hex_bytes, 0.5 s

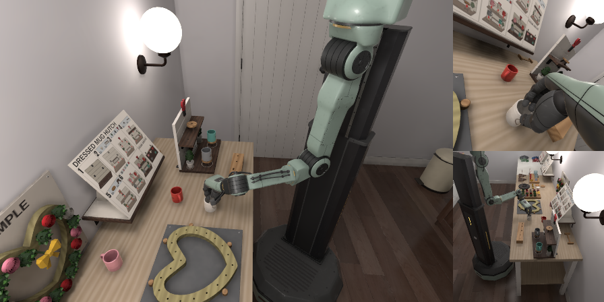R -68 811 765, -10 98 15, -55 -18 82, 17, tips 20 38 149, 31 74 150, 8 74 150, -13 49 80. Base. Camera 896, 0 58 81, 100 1 0

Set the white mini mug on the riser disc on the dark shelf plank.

80E7CC8E7800800800DB780080C8008087F47F78007F4800800800800800800800
